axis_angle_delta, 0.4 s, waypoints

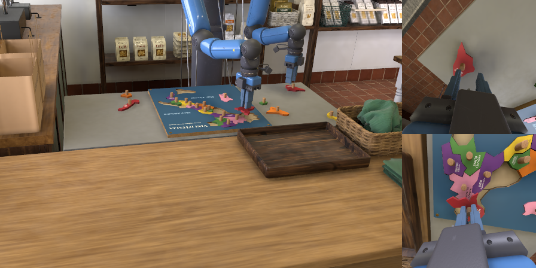R 561 -102 54, 0 0 -100, -96 -29 0, 11. L 304 256 39, 0 -1 -100, 58 -81 1, 38. Base. Camera 2026 -866 719, -84 33 -44, 35 94 4

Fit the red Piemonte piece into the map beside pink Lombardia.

right position: 0.2 1.8 -0.4; rotation: 0.08 -0.01 -1.00 5.2; gripper: 0.0
left position: -0.3 2.1 -0.7; rotation: 0.93 0.22 -0.29 0.9
base: 0.0 0.0 0.0
